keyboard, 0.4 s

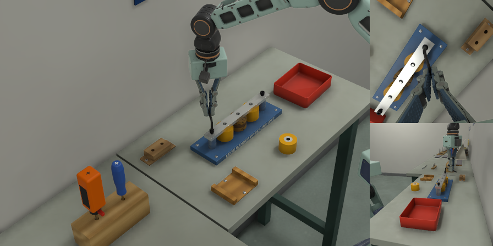R 21 1088 1333, 0 100 0, -99 0 -13, 4. Base. Camera 1199, -3 65 76, 100 4 0

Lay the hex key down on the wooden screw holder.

> a1 r1 s1 i2 q1 x4
